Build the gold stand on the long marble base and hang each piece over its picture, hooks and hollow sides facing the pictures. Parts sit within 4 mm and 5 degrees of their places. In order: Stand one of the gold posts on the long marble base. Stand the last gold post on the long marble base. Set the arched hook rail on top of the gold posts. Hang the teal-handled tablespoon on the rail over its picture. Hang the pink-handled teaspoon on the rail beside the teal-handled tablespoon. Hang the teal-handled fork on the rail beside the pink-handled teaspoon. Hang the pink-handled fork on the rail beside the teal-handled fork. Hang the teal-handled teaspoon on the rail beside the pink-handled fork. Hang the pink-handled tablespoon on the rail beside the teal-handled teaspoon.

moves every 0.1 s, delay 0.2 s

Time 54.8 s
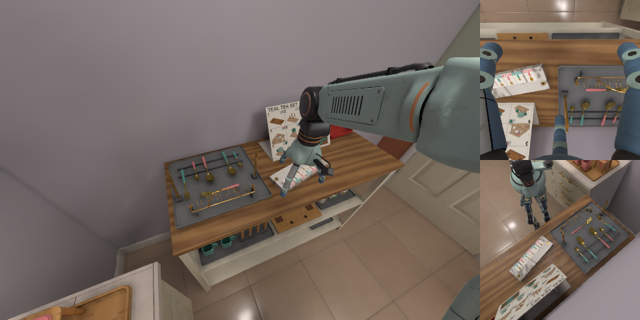C543 R546604339500600500401500515142t500418647i571541647m429541647e554515257 E509544

hold
B502501504
B506503515
B512505530
B519508544
B524510555
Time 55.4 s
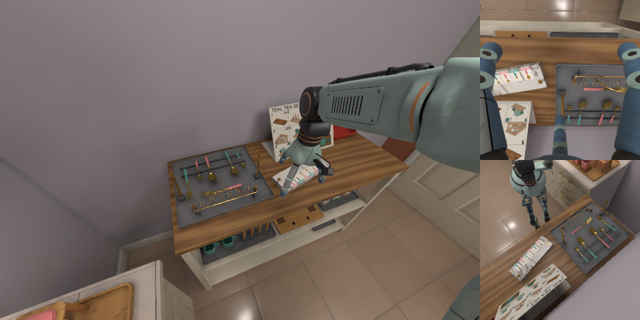C543 R546604339500600500401500515142t500418647i571541647m429541647e554515257 E509544

B527512564
B529514570
B530515572
B529514570
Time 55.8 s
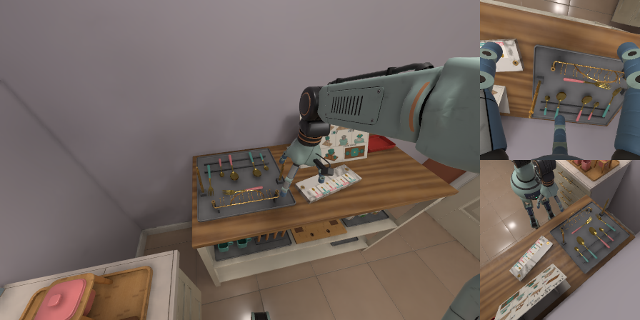C543 R546604339500600500401500515142t500418647i571541647m429541647e555515255 E509544

B526512565
B523511557
B519509547
B514506534
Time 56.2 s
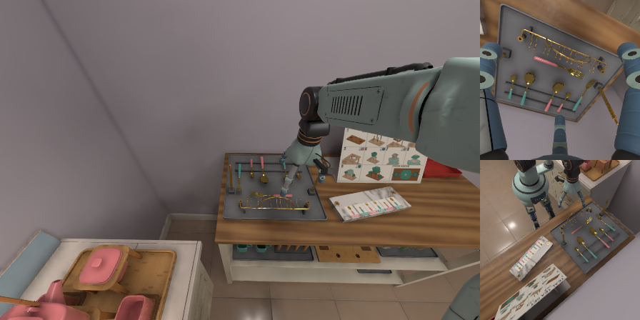C543 R546604339500600500401500515142t500418647i571541647m429541647e555515255 E509544

B508503520
hold
hold
hold
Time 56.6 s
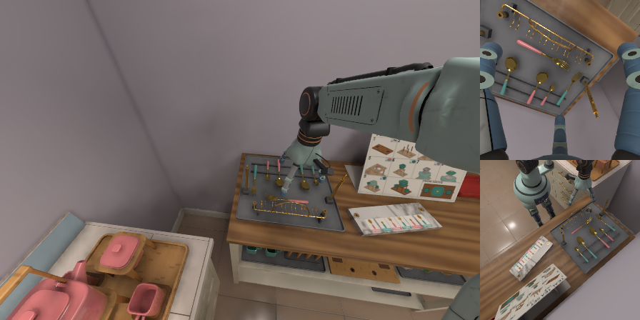C543 R546604339500600500401500515142t500418647i571541647m429541647e554515256 E509544

hold
hold
E495500
E479500
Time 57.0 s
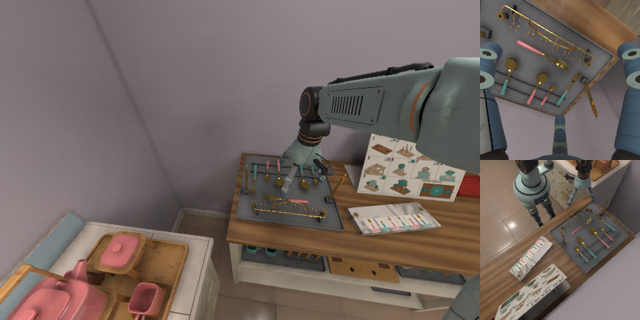C543 R546604339500600500401500515142t500418647i571541647m429541647e554515257 E509544

E459500
E450500
E461500
hold
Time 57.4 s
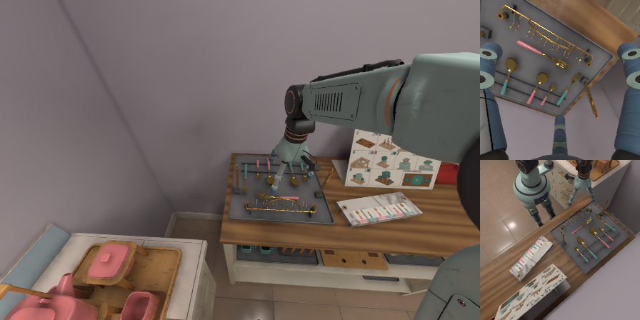C543 R535604343500600500400500505142t500418647i571541647m429541647e551515262 E503544

hold
hold
hold
hold
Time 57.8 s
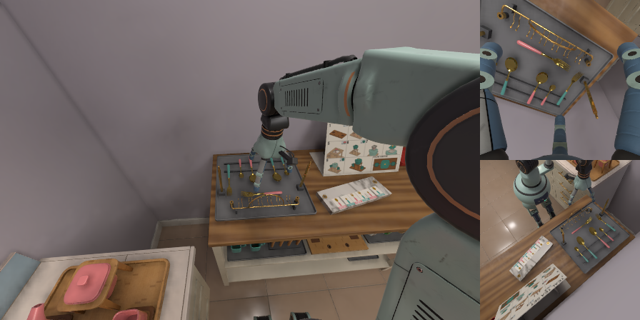C543 R523604346500600500400500495142t500418647i571541647m429541647e547515267 E497544

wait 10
R502503502504503498500t500504500i496498500m504498500
R505506504509508497500t500512500i490494500m510494500
R509508506513513496500i490494500m510494500
R512510507517517497500t500510499i491495499m509495499
R513511507518519500500t500507500i491495500m509495500
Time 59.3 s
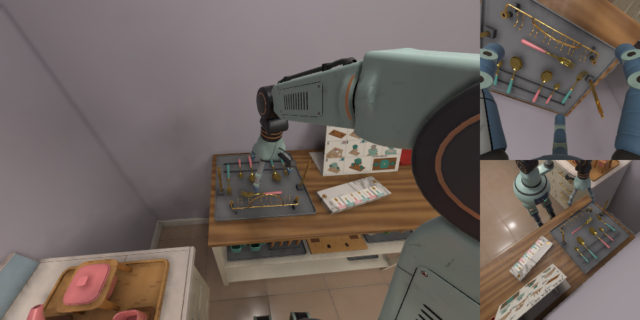C543 R524605347502600506400502500137t500423647i566538647m434538647e547514265 E497544

R513510506518520503500t500506500i490495500m510495500
R514510506517520506500t500505500i490494500m510494500
R514509505516520509500t500506500i490494500m510494500
R514509504515520512500t500507500i490494500m510494500
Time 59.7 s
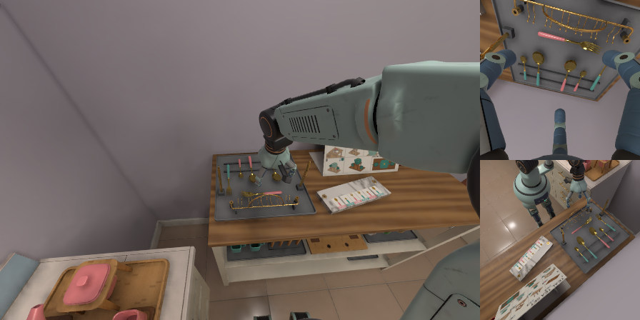C543 R529610351508595530404499529111t500435647i554532647m446531647e549512259 E497544

R515509503514519514500t500508500i490494500m510494500
R516508502512519516500t500508500i490494496m510494496
R515507502511518517500t500509500i490494492m510494492
R515507502510518518500t500509500i489494488m511494488
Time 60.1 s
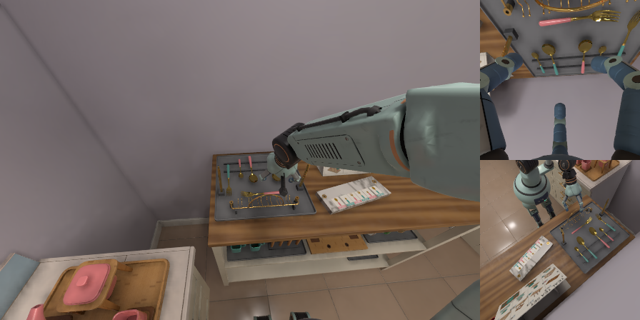C543 R536614353504587549419474553088t500443647i543525647m457525647e551510254 E497544

R516507501509517519500t500509498i490494489m510494489
R516507501509516519500t500512492i490494493m510494493
R518506502508516520500t500512490i497498497m503498497
R518506501507515521500t500513488i496498499m504498499
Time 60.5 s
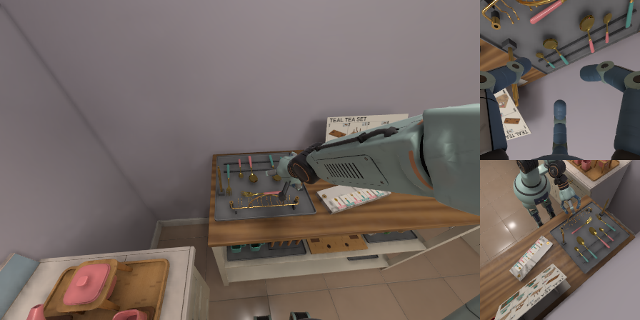C543 R542617354496579562446446565059t500453646i529517636m471517636e553510252 E497544

R517507500507514522500t500511493
R518507501507515523500i499500500m501500500
R518506501506514523500t500499503i494496497m506496497
R518507501506513523500t500494503i499500500m501500500
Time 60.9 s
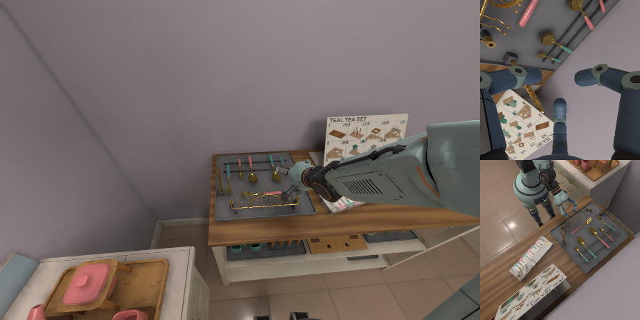C543 R549619355488568572483427566040t500469634i524514633m476514633e554510254 E497544

R518508501506513523500t500499498
R517508502506513523500t500503496
R517508502506512523500t500504497
R517508502506511524500
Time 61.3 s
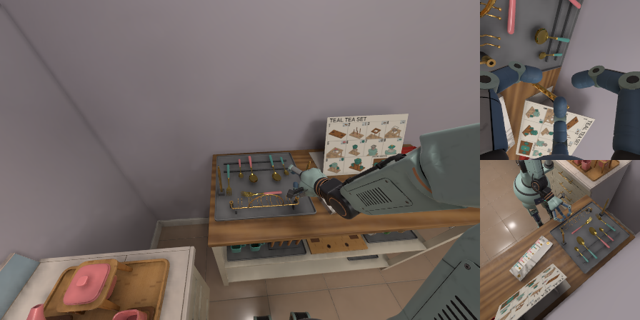C543 R556622356482558580518422561037t500468636i521512632m479512632e557513262 E497544

R516509503507511524500t500503500i501500500
R515509504507511524500
R515509504506510524500
R515510505507509524500
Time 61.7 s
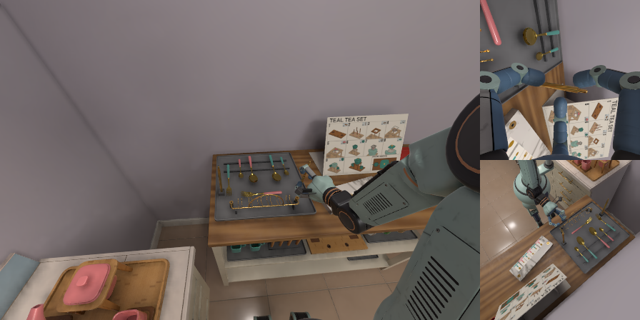C543 R564625357478541589559434545036t500472632i522513632m478513632e564518275 E497544

R514510506507509524500
R513511507507508525500
R512511507508507525500
R512511508509506524500
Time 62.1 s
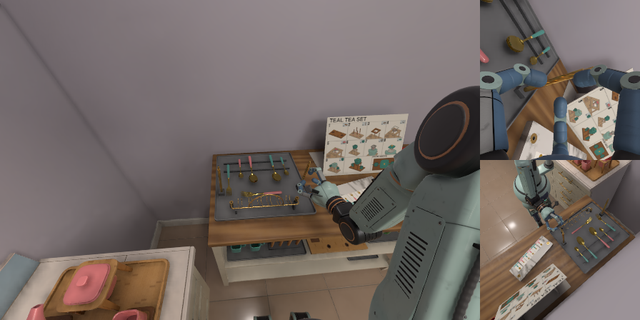C543 R570629360479525595586458530035t500474632i523513632m478513632e573528288 E497544

R511511508508505523500
R508509507507504518500
R505505505505502511500
R502503502502501506500
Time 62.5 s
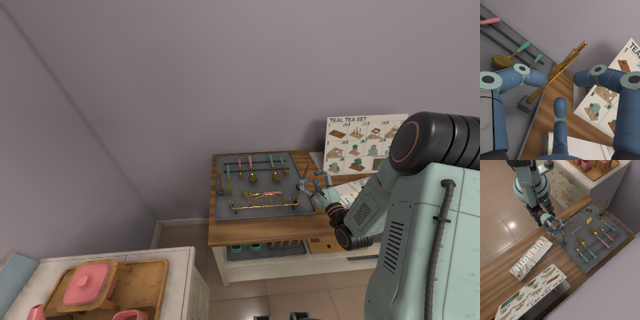C543 R576633363482506598598490518036t500474632i523513632m478513632e581543301 E497544

hold
hold
hold
R498502504i499499500m501499500
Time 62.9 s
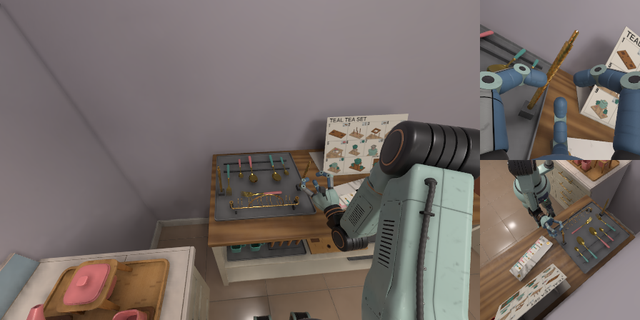C543 R577634365484500599599501516036t500474632i523513632m478513632e582548305 E497544

R497505508501500499500t500503499i496497498m504497498
R496507513t500501500i499499500m501499500
R495507517t500503499i496498498m504497498
R495505518t500500501i499500500m501500500
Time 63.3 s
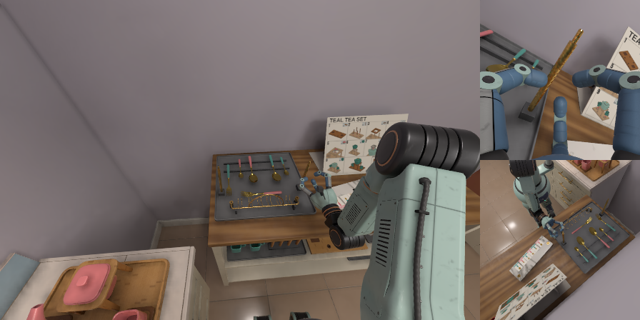C543 R576635366484500599599500516034t500475632i522512632m479512632e582549306 E497544

R497502516t500503499i496498498m504498498
R498500511t500500501i500500501m500500501
R499500507t500503499i496498499m504498499
Rt500500501i501501502m498501502
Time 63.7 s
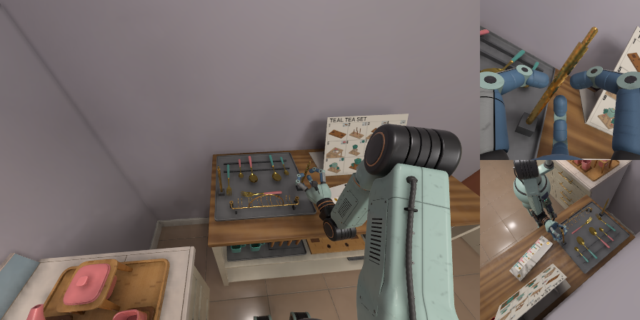C543 R574638374484499599599500516027t500477632i518511631m482511631e579552308 E497544

hold
Rt500504501i498498502m502498502
hold
Rt500505500i496497500
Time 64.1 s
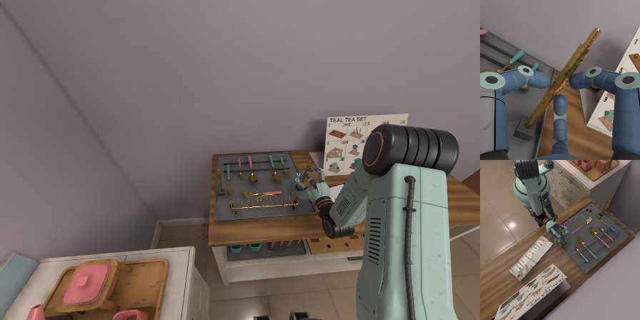C543 R574638376484500599599499516027t500478633i518511632m482511632e578552309 E497544

Rt500505500i495497500m505497500
Ri495498500m505497500
Rt500499500i495497500m505497500
Ri495497499m505497499
